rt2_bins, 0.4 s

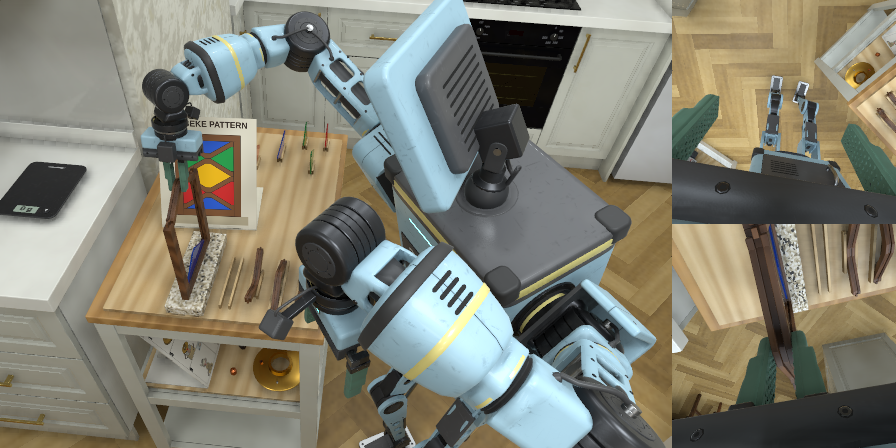R 481 -436 1175, 9 15 -98, -86 52 0, 15. L 402 141 1323, 1 -1 -100, 0 -100 1, 110. Base. Camera 578 457 1919, -34 -62 -71, -90 44 4

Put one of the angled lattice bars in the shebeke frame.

0 128 128 120 128 128 128 255 128 128 128 128 128 128 0 128 128 128
